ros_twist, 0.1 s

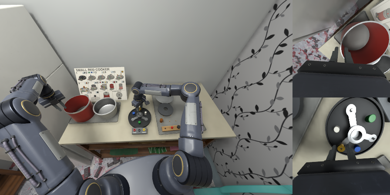R 526 -85 853, 0 0 -100, -59 81 0, 32. L 578 438 965, -1 0 -100, 55 -83 0, 18. Base. Head -14 47. Camera 51 -19 1505, 66 -17 -74, -25 -97 0

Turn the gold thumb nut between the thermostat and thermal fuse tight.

right_twist: {linear: {x: 0.000, y: 0.000, z: 0.000}, angular: {x: 0.00, y: 0.00, z: 0.00}}
right_gripper: {position: 0.032}
left_twist: {linear: {x: 0.000, y: 0.000, z: 0.000}, angular: {x: 0.00, y: 0.00, z: 0.00}}
left_gripper: {position: 0.018}
cmd_vel: {linear: {x: 0.000, y: 0.000}, angular: {z: 0.00}}
head: {pan: 0.00, tilt: 0.00}
